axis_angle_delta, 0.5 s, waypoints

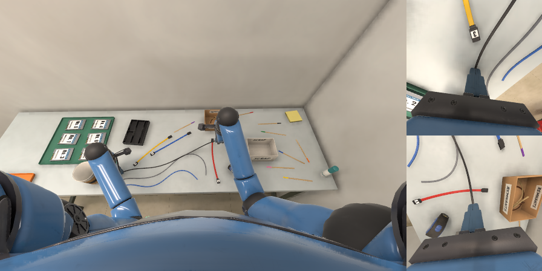R 485 -66 911, 15 6 -99, 97 16 16, 0. L 348 415 813, -2 4 -100, -90 -44 0, 0. Base. Camera 98 1 1596, 51 1 -86, 2 -100 0

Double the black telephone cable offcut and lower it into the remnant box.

right position: -0.1 0.3 0.3; rotation: 0.20 -0.59 0.78 2.6; gripper: 0.0
left position: -0.2 -0.3 1.3; rotation: -0.18 -0.36 -0.91 2.7
base: 0.0 0.0 0.0
